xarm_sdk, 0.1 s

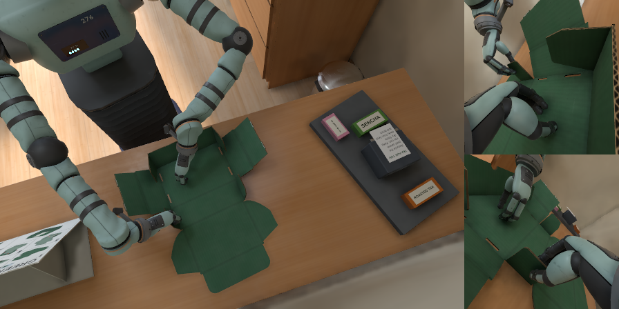R 624 -54 52, 2 13 -99, 11 99 13, 1, tips 13 31 105, 18 46 105, 3 45 106. L 496 52 15, 0 0 -100, -72 69 0, 25, tips 14 -20 104, 18 -58 105, 3 -57 105. Base. Camera 842 67 983, -31 15 -94, 51 86 -3
right.set_servo_cartesian([624.1, -53.5, 52.0, 172.4, 0.5, 173.8])
right.set_gripper_position(16)
right.move_thumb(13.1, 31.2, 104.7)
right.move_index(18.0, 45.9, 105.5)
right.move_middle(3.4, 44.6, 105.9)
left.set_servo_cartesian([496.5, 52.3, 14.7, -179.8, -0.2, -133.8])
left.set_gripper_position(259)
left.move_thumb(14.3, -20.4, 104.1)
left.move_index(17.5, -57.7, 105.0)
left.move_middle(3.3, -57.4, 104.9)
base.move(0.0, 0.0, 0.0)

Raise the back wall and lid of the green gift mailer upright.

right.set_servo_cartesian([625.5, -53.5, 52.2, 173.1, 0.5, 173.9])
right.set_gripper_position(0)
right.move_thumb(13.1, 35.2, 103.7)
right.move_index(17.0, 43.9, 104.5)
right.move_middle(3.4, 43.3, 105.5)
left.set_servo_cartesian([495.8, 53.7, 2.8, -180.0, 0.1, -133.9])
left.set_gripper_position(266)
left.move_thumb(11.1, -20.0, 104.4)
left.move_index(18.2, -58.0, 105.3)
left.move_middle(3.2, -57.8, 105.1)
base.move(0.1, 0.1, 0.0)
